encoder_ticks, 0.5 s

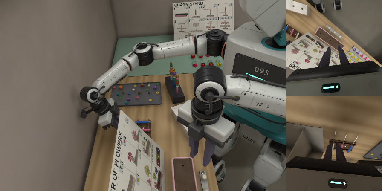R joints 83 48 -89 52 -71 100 -129, 492 -371 64, -31 31 -90, -72 -70 0, 14. L joints 112 4 -88 57 106 -105 55, 520 20 298, 0 0 -100, 0 100 0, 30. Torso joints 333. Base. Camera 859 210 864, -48 -58 -66, -71 70 -9
2991,2590,1033,2643,1241,3188,582,14,3321,2096,1048,2692,3259,853,2673,30,333,0,0,2048

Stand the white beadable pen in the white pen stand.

2988,2584,1033,2637,1237,3182,579,14,3321,2096,1048,2691,3259,853,2673,30,333,0,0,2048
